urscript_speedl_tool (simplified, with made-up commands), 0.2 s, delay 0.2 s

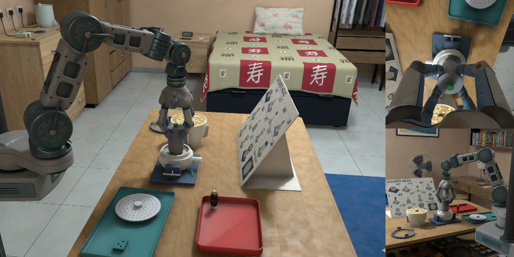R -49 522 1132, -1 100 1, -70 -1 72, 47, tips 0 -32 157, 33 0 158, 0 34 157, -34 0 157. Base. Camera 675, 0 41 91, 100 -1 0

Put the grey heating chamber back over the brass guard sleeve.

speedl(in_tool([0.000, 0.000, 0.011, 0.00, 0.00, 0.00]), a=5)
rq_move(203)
set_thumb([0.000, -0.003, 0.007])
set_index([0.003, 0.005, -0.003])
set_middle([0.000, 0.000, 0.000])
set_ring([0.000, 0.000, 0.000])
set_base([0.000, 0.000, 0.00])
